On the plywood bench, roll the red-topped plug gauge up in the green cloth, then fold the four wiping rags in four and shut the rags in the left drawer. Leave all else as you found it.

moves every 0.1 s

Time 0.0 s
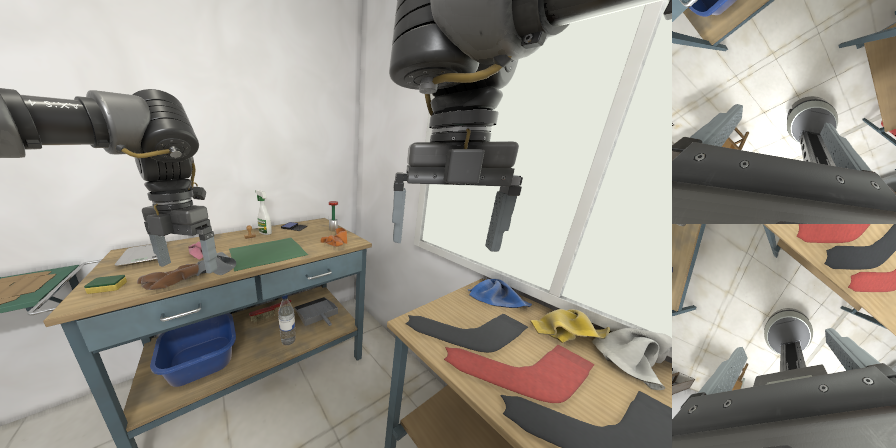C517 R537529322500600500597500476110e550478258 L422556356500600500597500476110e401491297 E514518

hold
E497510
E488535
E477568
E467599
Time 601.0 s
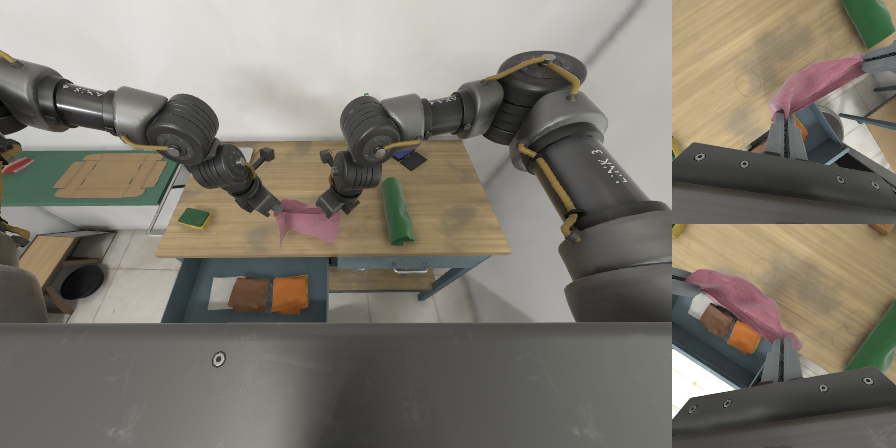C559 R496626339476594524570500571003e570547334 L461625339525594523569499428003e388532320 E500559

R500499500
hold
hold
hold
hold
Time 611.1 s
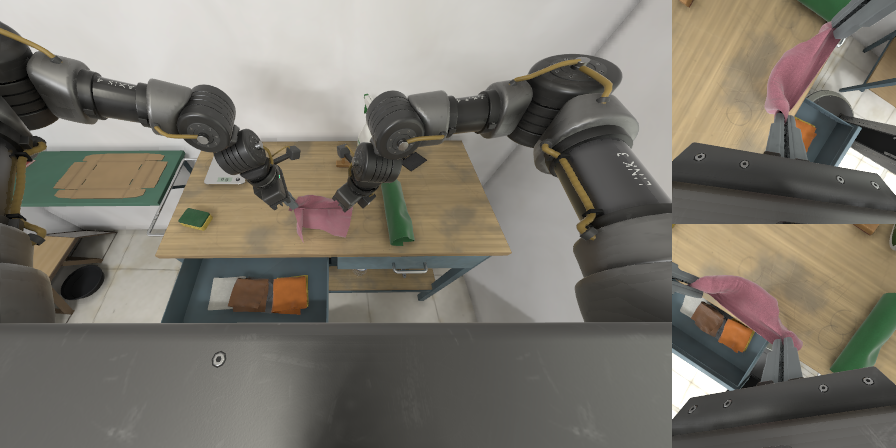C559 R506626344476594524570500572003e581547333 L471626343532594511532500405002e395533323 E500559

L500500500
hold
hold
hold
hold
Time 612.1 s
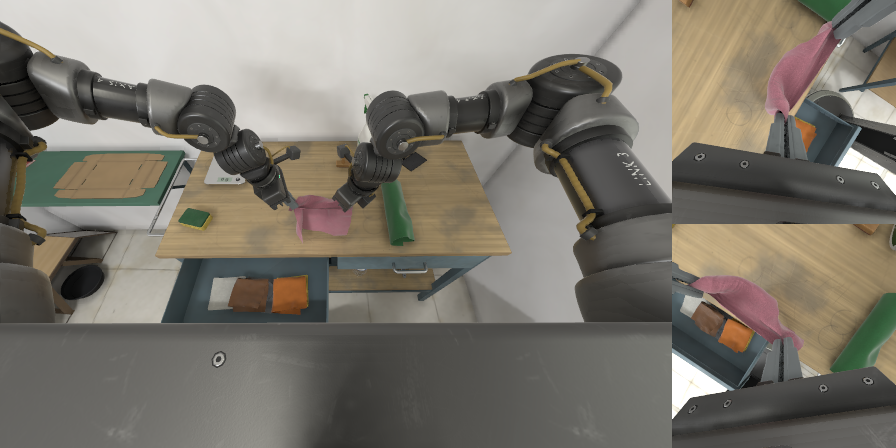C559 R506626344476594524570500572003e581547333 L471627343532594511532500405002e395533324 E500559

hold
L500500500499499500500
L500500500499498501500
R500499500501499501500 L501500500499495502500
R500498500 L501500500498493503500
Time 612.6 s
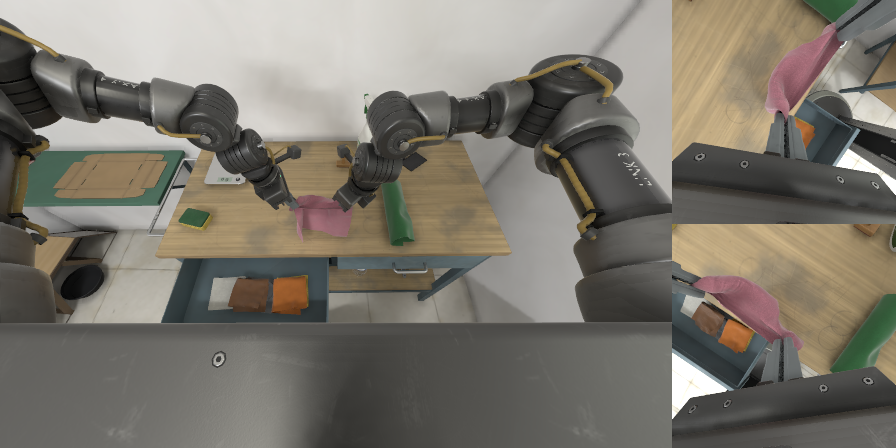C559 R506626344475594524569500572003e582547333 L471627344530595511537499407002e396533324 E500559

R500498499501499501500 L500501500497491504500
R500497500 L500501500497488505500
R500497500501498501500 L500501500496486506500
R500496500501497501500 L501501500496484506500
R500497499501497501500 L501501500495483506500
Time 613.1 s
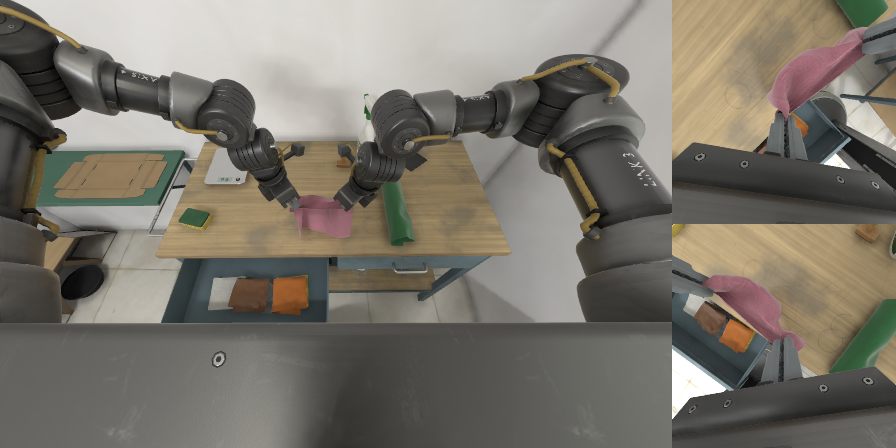C559 R506625344473593525567500574003e583547333 L471627344519598510558497418003e403531327 E500559

R500496500501498501500 L501501499495483507500e522494506
R500497500501498502500 L500501499495483507500
R500496500501498502500 L501501499495483507500
R500497500501498501500 L501501500496485506500
R500497500501498501500 L501501500496486505500
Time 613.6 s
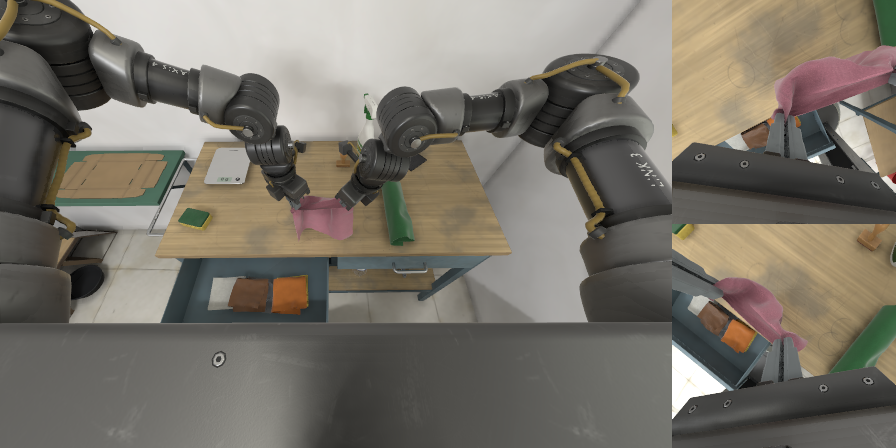C559 R505623344470592525564500577003e585547332 L472627343506600506578498438003e414529329 E500559

L500501499497489504500
R499498499 L500500499498491503500
R499498499501499500500 L500500499498494502500
L500500500499496501500
L500500500
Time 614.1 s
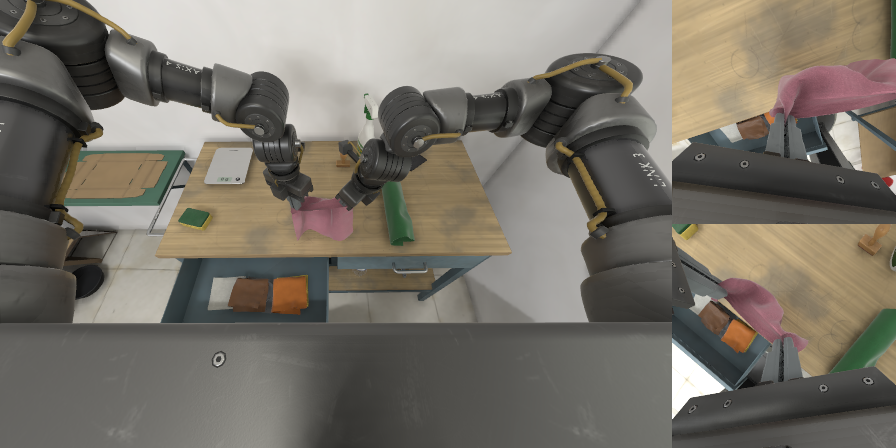C559 R505622343469591526563499578003e586547332 L472628343502600503585500448003e418529330 E500559

hold
hold
hold
R500500500
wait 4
R500501500 L500501500
R500502500 L500502500
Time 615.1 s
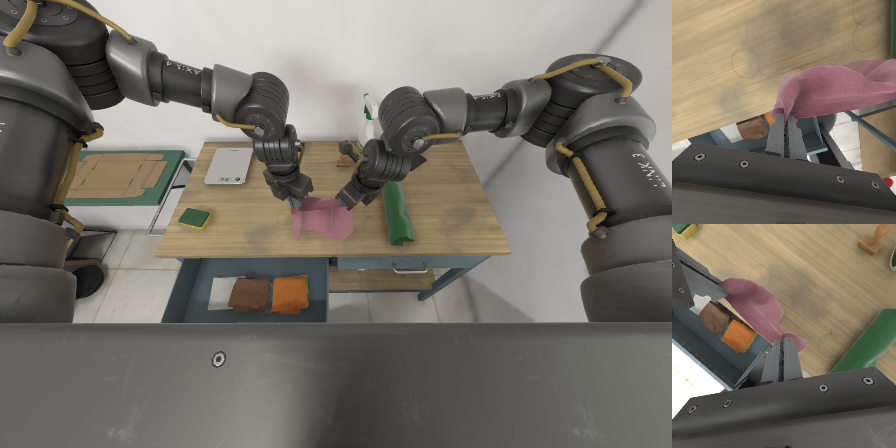C559 R505623344469591526563499578003e586547332 L472628343502600503585500448003e418529330 E500559

R500504500 L500503500e503498500
R500506500 L500504500e502499500
R500509500 L499506500
R499511501 L498508501
R497512503 L496508502
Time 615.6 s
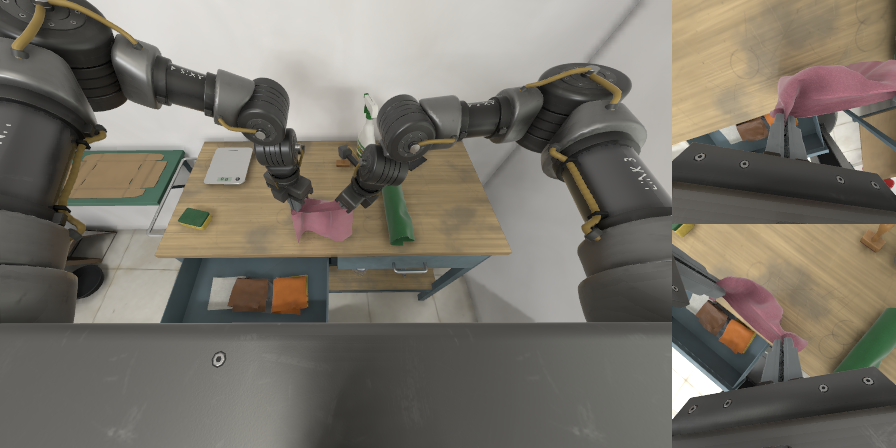C559 R505626344469591526563500578003e586549332 L471631344502600503585500448003e418530331 E500559

R496512505 L495509504
R494510507 L493508506
R492509508 L492506508
R491508509 L491505510
R491508510 L491506510
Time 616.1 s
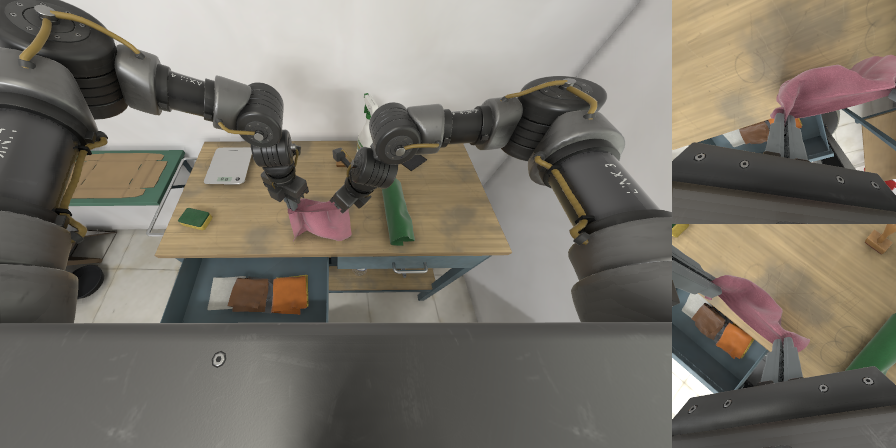C559 R501631348469591526563500578003e583554333 L467634347502600503585500448003e416533331 E500559

R491509512 L490508512
R490511513 L490509513
R490511514 L491509515501500499500
R491511516e491505501 L491509516502500499500
R492511516e491504501 L491509516502501499500
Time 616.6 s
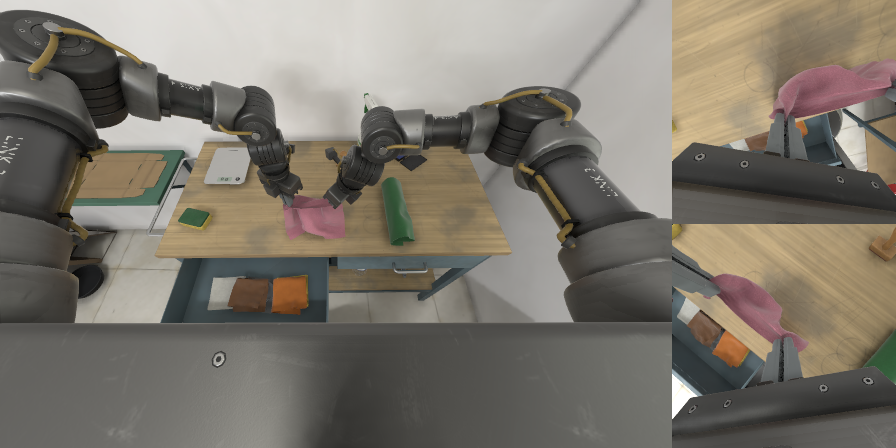C559 R497637355469591526563500578003e578558333 L463639355503600504585500448003e413537330 E500559

R492512516 L492510516503501499500
R494512516 L494510516503501498500
R495512518 L495510517503501498500
R496511516500501500500 L496510517503501498500
R497511514 L497510515503502499500e502505501
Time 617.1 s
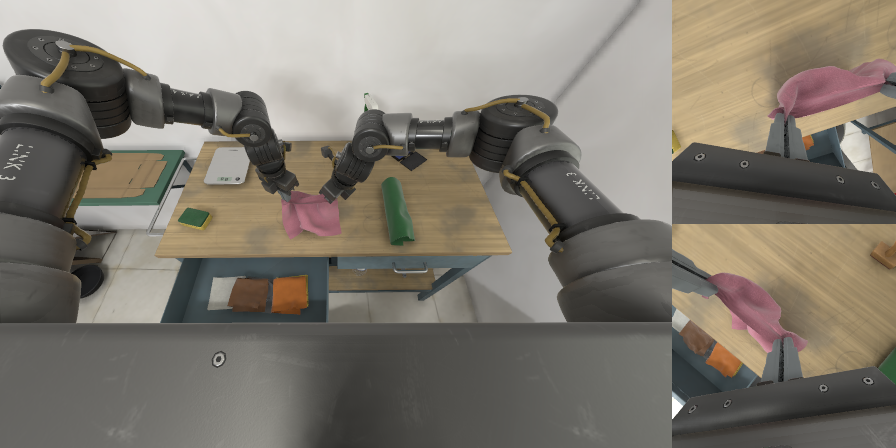C559 R494643363469592526563500577003e573561333 L460644363506599508584499446003e411541330 E500559

R499509512499501500500 L499508512503502499500
R499507510 L500506509502502499500
R500505507500501499500 L500505507
R500503504 L499503504501500499500
R500501502 L499501502501500499500
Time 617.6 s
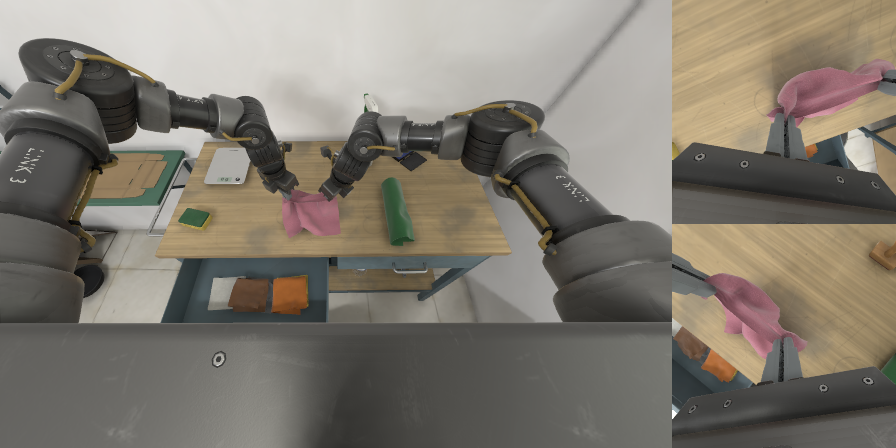C559 R493646367470592525564500577003e570563333 L459647367508599511583500444003e412543331 E500559

hold
hold
L501500500
hold
R500500501
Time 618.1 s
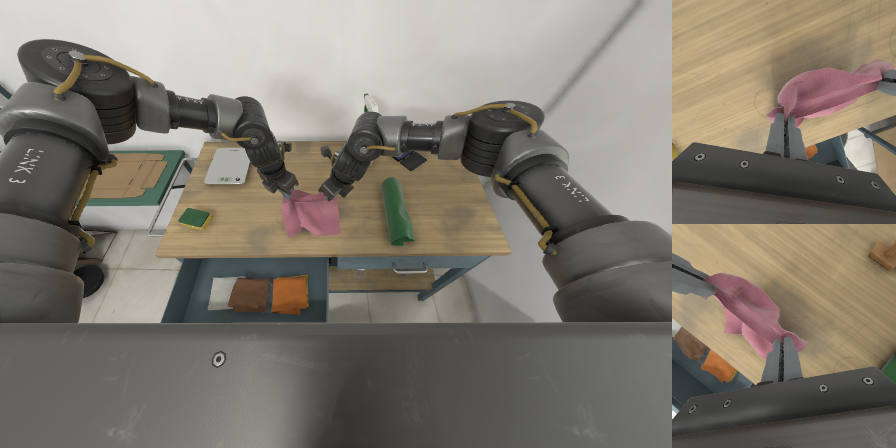C559 R493646368470592526564500577003e570563333 L460647367508599511583500444003e412544331 E500559

R501501502 L501500501
R502502503 L502501503
R503503505 L503503506
R505505508499501500500 L505504508501501500500
R506506511 L506505511501501499500
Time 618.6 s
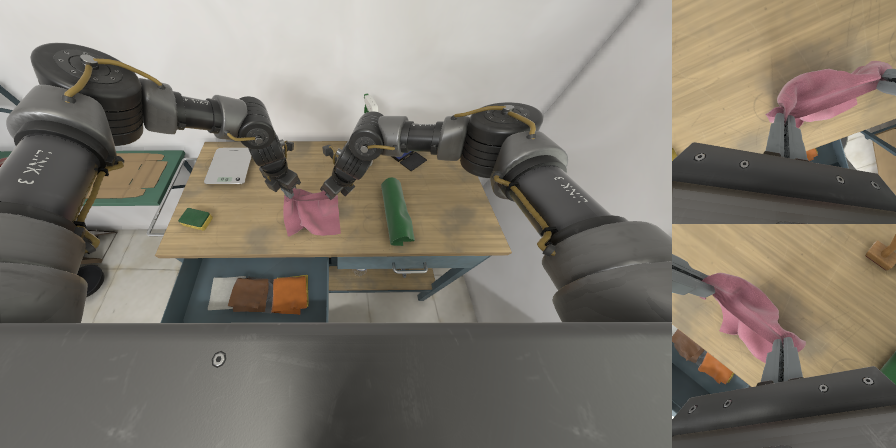C559 R495648370471592525565500576003e570564333 L461648370508599511582500443003e414545331 E500559

R506507513 L507507513502502499500
R506508515500501499500 L507509515502502499500
R506510516 L507509516502503499500
R506510517 L505509518502502498500
R506511518 L504510518503503498500
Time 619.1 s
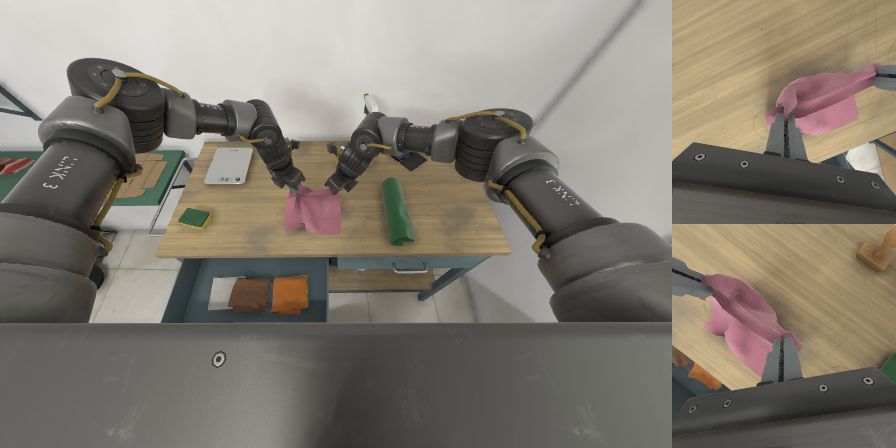C559 R498652377472593525566500575003e568566333 L464652377511599513580500440003e419549332 E500559

R505511518 L504511518503503498500
R505511517 L503511517503504497500
R504511517 L503511517504504497500
R503510516 L502510516504504497500
R502509515 L502510514503504498500
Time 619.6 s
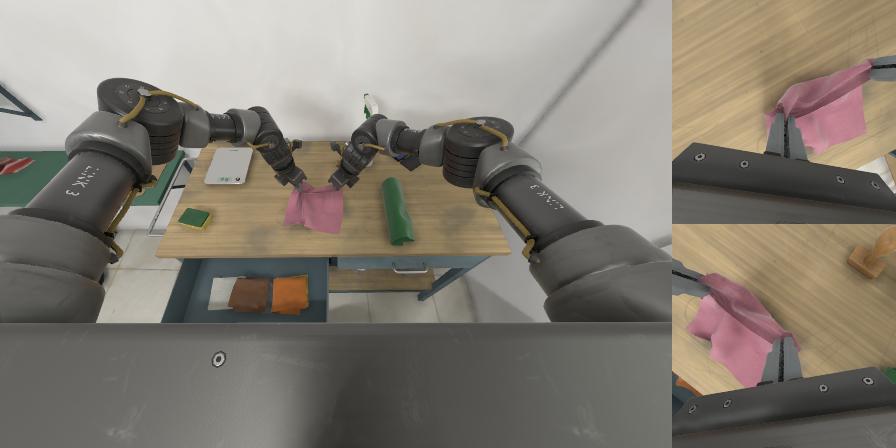C559 R500658386472593525566500575003e563570332 L466658385516597518576499435003e422556332 E500559

R501508512 L501508513503503498500
R501507510 L501507510503503498500
R501505507 L501505507502502498500
R501502505 L501503504
R500501502 L500501503501501499500
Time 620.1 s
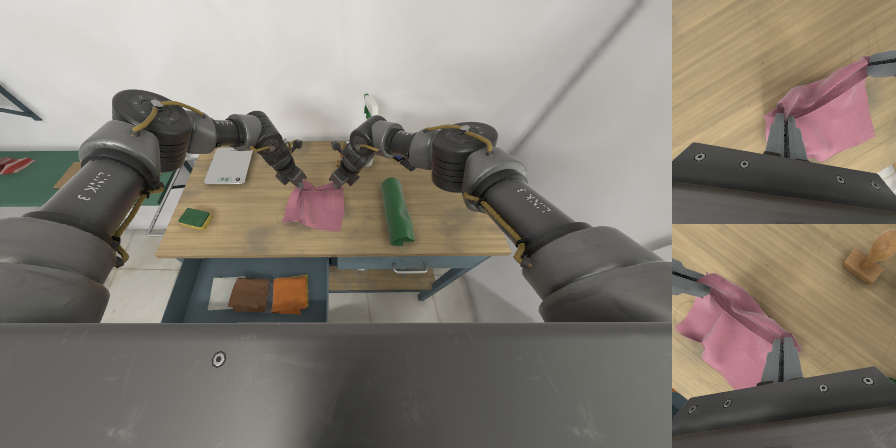C559 R501661391472593525566500575003e558572331 L466661390520596520573499432003e423560332 E500559

hold
R500500500 L500500500
hold
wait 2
R500499498 L500500499
R499499497500501500500 L499499497500501500500
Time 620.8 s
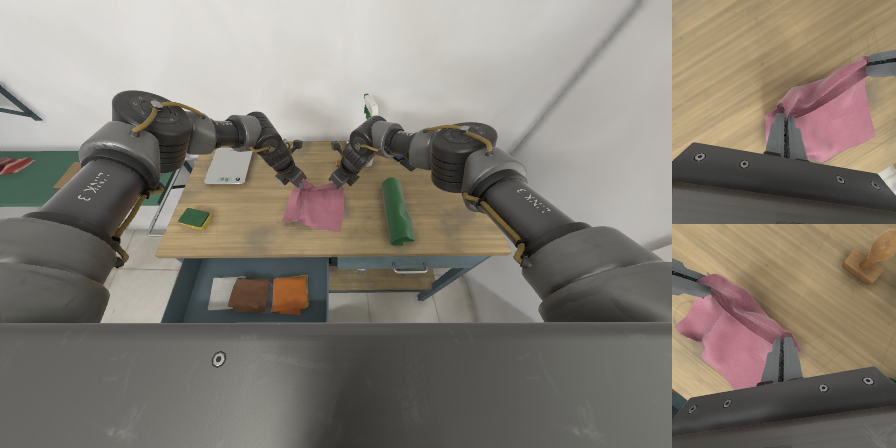C559 R500661391472593525566500575003e558572331 L466661390520596521573499431003e423560332 E500559

R498497495 L498497495
R497496492499502499500 L497496493500502500500
R497496488499503499500e505494502 L496495491500503500500
R496496486499504499500 L496495489501504499500
R496497483500504499500 L496496487501504499500
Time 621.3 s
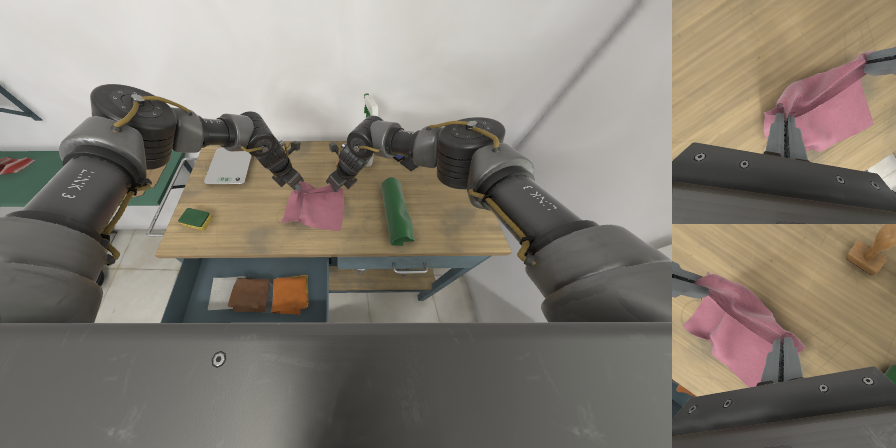C559 R499659386474593525569500572003e560570332 L464659386522595521570500428003e418558332 E500559

R495498481499504500500 L495498485500504499500
R495500479499504500500 L495500484500504499500
R496502480500504500500 L495501484500504500500
R495504479500503500500 L496503484500504500500
R496505479500503500500 L496504484500504500500
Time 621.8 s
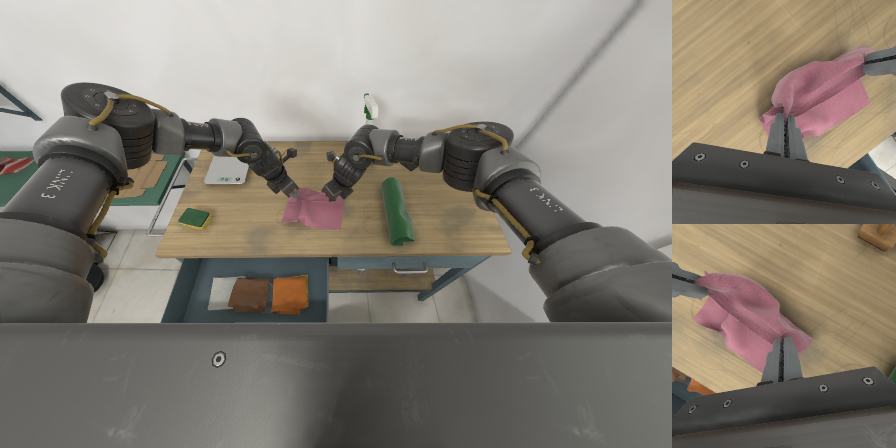C559 R497660377476593527574500568003e564571331 L462660379524595520565499424003e410556330 E500559

R496505480 L496506484500503500500
R496506481500502500500 L496506484500502500500
R497507482 L497507484
R497508483e500504499 L497508484e489509495
R497509485500501500500 L497510485500501500500e488514494
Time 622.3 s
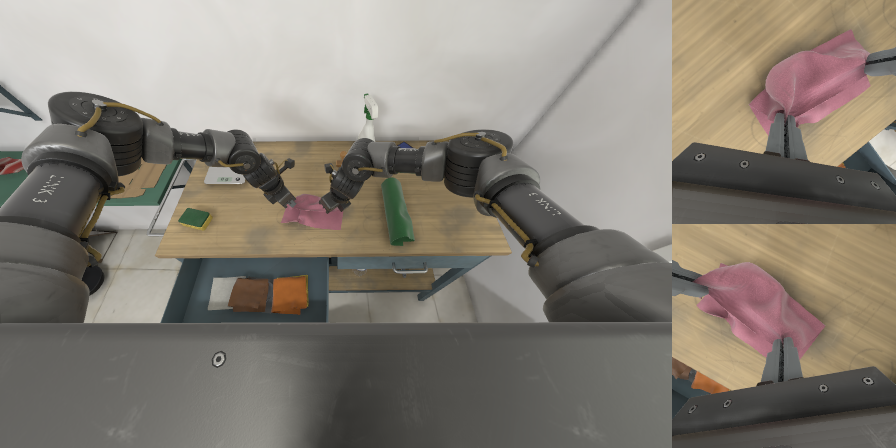C559 R495663367477593528576500565003e566575330 L460664370524595519563499422003e405558328 E500559

R497511485 L497511485e489513494
R497512486 L497512486
R498513487 L499511488
R499512490 L499511490
R500512492 L499510492
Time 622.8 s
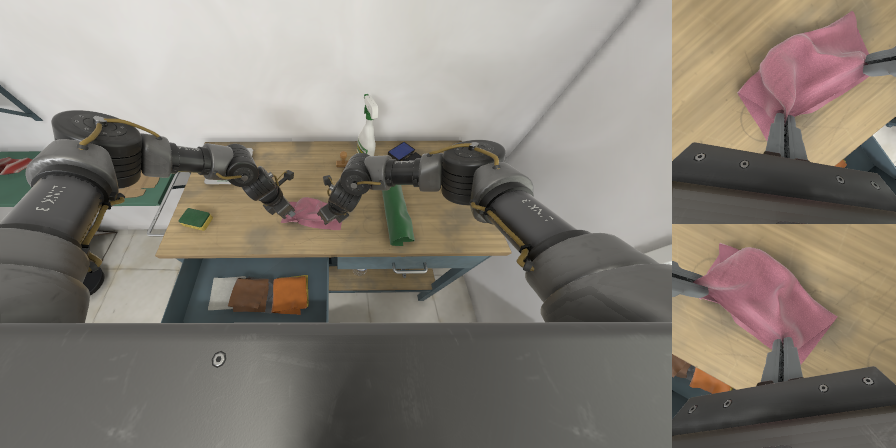C559 R494669361477593528576500565003e565579329 L460669365524595519562500422003e401564326 E500559

R500511494 L499509494
R500510496 L500508495
R500509496 L500506496
R500507497 L500505498
R500505499 L500503499
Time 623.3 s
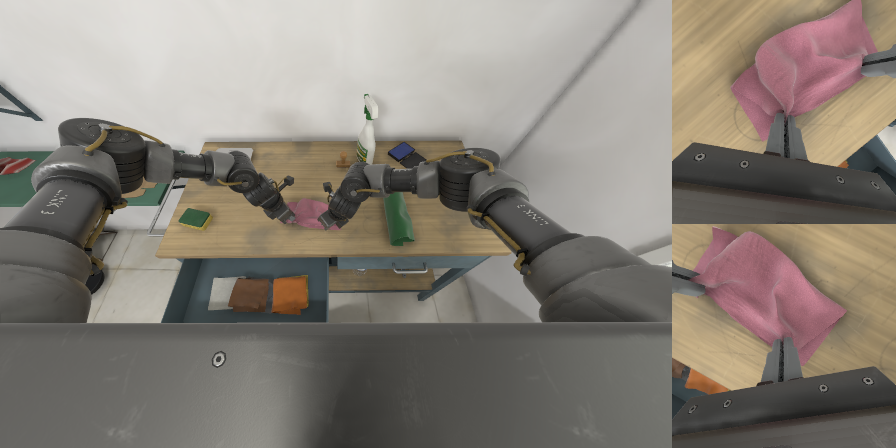C559 R494674358477593528576500565003e565583328 L459673363524595519562500422003e401567325 E500559

R500503500 L500502499
hold
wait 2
R500500500 L500501500
R500501500499500499500 L500502500499500501500
R500502499498500499500 L500503499
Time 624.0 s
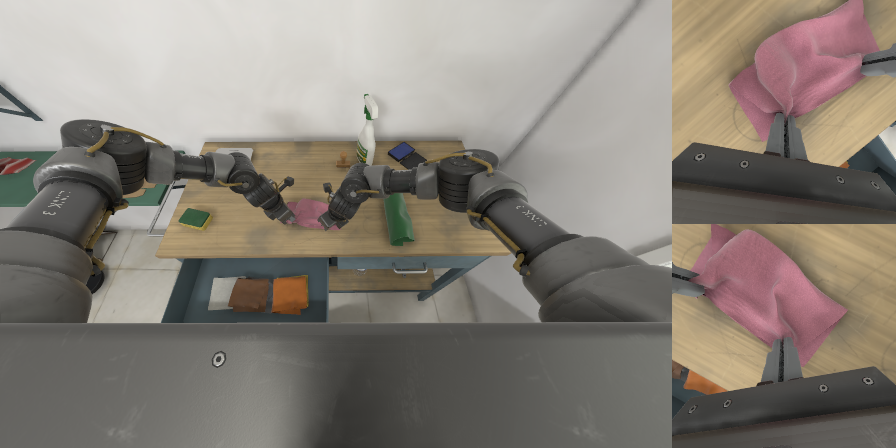C559 R494675359477593528576500565003e564583327 L459674362524595519562500422003e401567325 E500559

R500503499497500498500 L500504499499500502500
R501504499497500497500 L499505499498500502500
R500504498497500497500 L500505499498500503500
R500503499 L499505499
R500502499499500499507 L500504499499500501510
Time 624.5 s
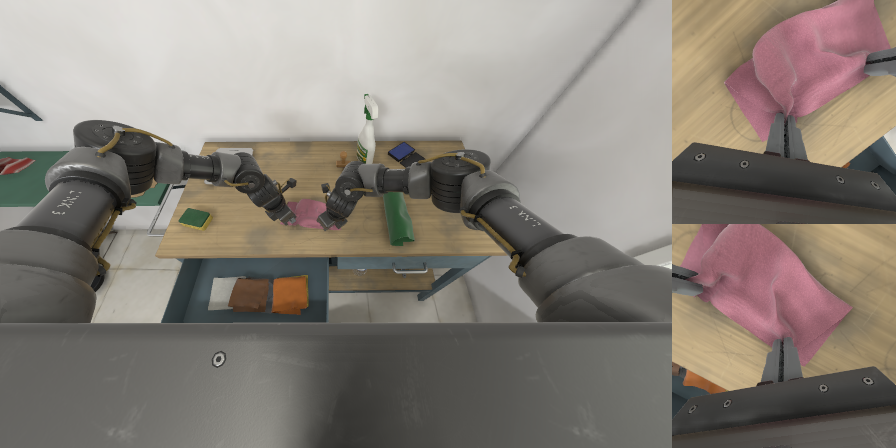C559 R494677358480595523576500565003e561583327 L459676362521597516562500422003e405568326 E500559

R501502500 L499502500499500500507
R501501499500500500507 L500501500500500500512
L499501500
R501500500
hold
